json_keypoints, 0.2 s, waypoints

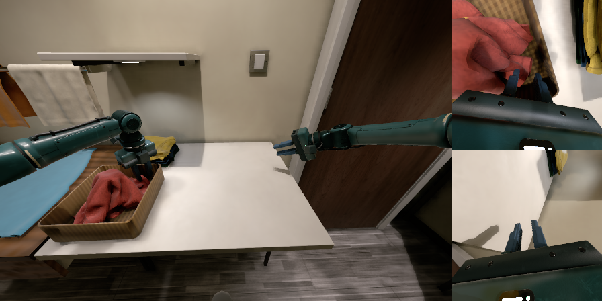R 632 -225 112, 49 70 -52, 21 49 85, 21. L 552 289 58, 2 3 -100, 82 -58 -1, 30. Base. Head -1 31. Camera 119 -2 425, 85 -2 -52, -2 -100 0
{"right": {"points": [573.9, -308.8, 174.8, 628.0, -234.9, 94.5, 636.7, -214.7, 129.5]}, "left": {"points": [550.2, 285.1, 178.4, 572.8, 274.7, 58.3, 531.6, 303.7, 58.6]}, "base": [0.0, 0.0, 0.000], "head": [-0.020, 0.548]}

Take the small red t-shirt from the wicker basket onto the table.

{"right": {"points": [573.6, -309.6, 174.0, 628.0, -235.3, 94.3, 636.9, -215.6, 129.5]}, "left": {"points": [550.3, 285.4, 171.4, 572.7, 274.5, 51.3, 531.7, 303.9, 51.6]}, "base": [-0.2, 0.1, 0.001]}
